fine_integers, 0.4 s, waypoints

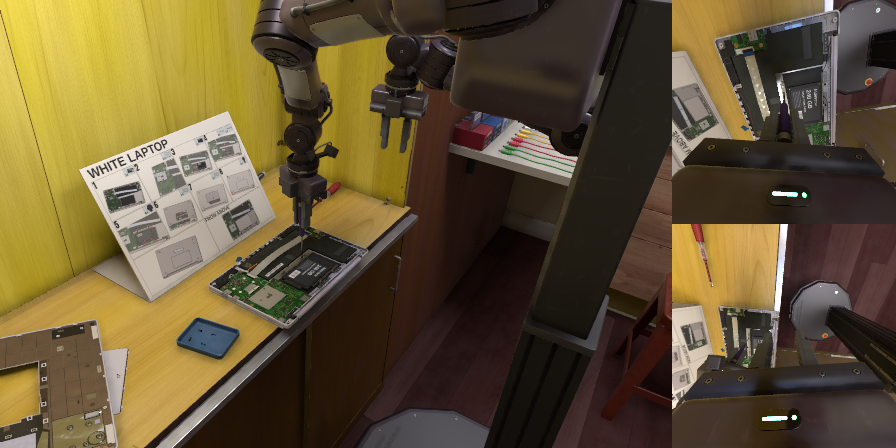R 322 -172 1047, 1 -1 -100, -99 -16 0, 32. L 458 -21 878, -1 1 -100, -96 30 1, 15. Base. Camera -99 800 1501, 42 -73 -54, -85 -52 5
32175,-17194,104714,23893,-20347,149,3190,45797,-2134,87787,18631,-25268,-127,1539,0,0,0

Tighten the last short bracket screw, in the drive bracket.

32234,-17252,104686,23887,-20340,143,3190,45786,-2146,88001,15270,-27478,-83,0,-4,4,0
